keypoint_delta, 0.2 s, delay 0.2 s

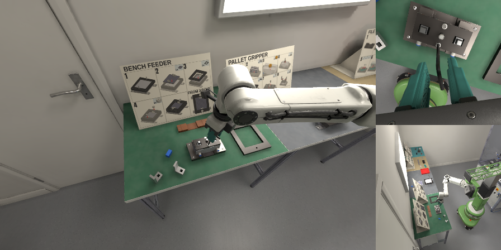R 97 420 297, -6 100 6, 70 0 71, 28. Base. Head -22 50. Camera 569, 0 77 64, 100 0 0

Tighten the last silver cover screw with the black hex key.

R501501502520500519481500479 B500500500 E499499
